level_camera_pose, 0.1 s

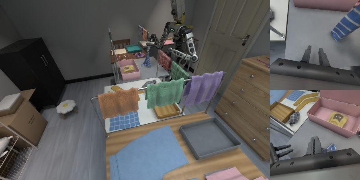R 141 564 1491, -39 69 -61, -84 0 55, 2. L 282 694 1372, -59 81 0, 1 0 100, 26. Base. Camera 1583, -4 64 77, 100 6 0
R535641623461569439416500555002 L571673593441581500501500600026 B500500500

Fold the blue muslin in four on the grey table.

R535641623461569439416500555003
